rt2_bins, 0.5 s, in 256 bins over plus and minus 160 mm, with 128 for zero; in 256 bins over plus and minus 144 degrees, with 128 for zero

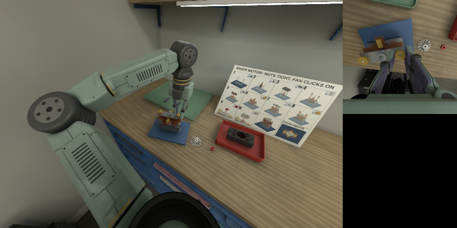R 637 -12 1003, 0 0 -100, -41 -91 0, 22. Base. Head 3 42. Camera 240 5 1349, 74 4 -67, 5 -100 0

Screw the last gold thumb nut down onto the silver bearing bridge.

0 127 128 128 128 128 76 227 128 128 128 128 128
